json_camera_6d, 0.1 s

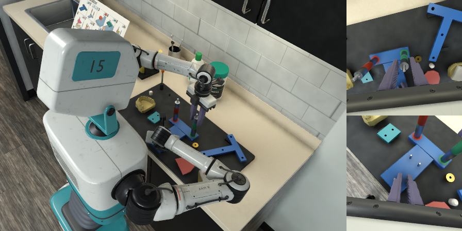R -40 120 1306, 1 17 98, 99 17 -4, 14. L 100 20 1296, -9 68 73, 62 61 -49, 33. Base. Camera 1073, 9 -68 -73
{"right": {"position": [-0.040, 0.120, 1.306], "rotation": [0.170, -0.971, 0.168, 0.985, 0.165, -0.042], "gripper": 0.014}, "left": {"position": [0.100, 0.020, 1.296], "rotation": [0.778, -0.407, 0.479, 0.622, 0.609, -0.493], "gripper": 0.033}, "base": [0.000, 0.000, 0.000]}

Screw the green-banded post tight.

{"right": {"position": [-0.040, 0.125, 1.312], "rotation": [0.170, -0.969, 0.182, 0.985, 0.165, -0.042], "gripper": 0.014}, "left": {"position": [0.100, 0.020, 1.297], "rotation": [0.419, -0.634, 0.650, 0.903, 0.363, -0.228], "gripper": 0.033}, "base": [0.000, 0.000, 0.000]}
